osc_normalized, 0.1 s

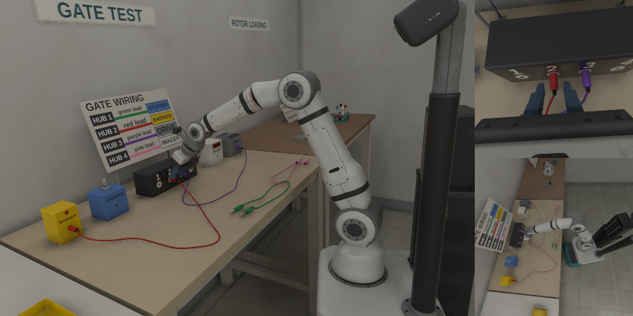R 688 -176 65, 59 -19 -79, -30 -95 0, 30. Base. Camera 144 885 463, 26 -92 -29, -96 -25 -8

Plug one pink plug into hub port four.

[-0.102, -0.040, 0.038, 0.005, 0.001, -0.066, 0.45, 0.000, 0.000, 0.000]
